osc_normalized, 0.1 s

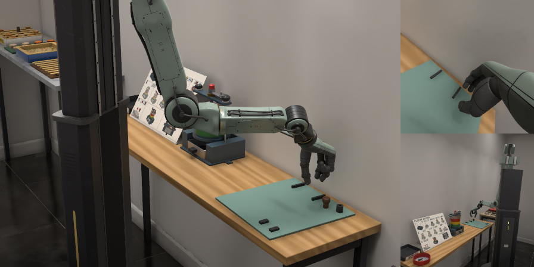R 497 326 99, -1 1 -100, 45 89 0, 36, tips 20 28 148, 31 83 150, 9 84 150, -14 48 80. Base. Camera 987 -1582 966, -40 85 -35, 91 42 0

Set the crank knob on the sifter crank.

[0.081, -0.020, -0.035, 0.000, 0.000, 0.000, 0.37, 0.000, 0.000, 0.000, 0.000, 0.000, 0.000, 0.000, 0.000, 0.000, 0.000, 0.000, 0.000, 0.000, 0.000, 0.000]
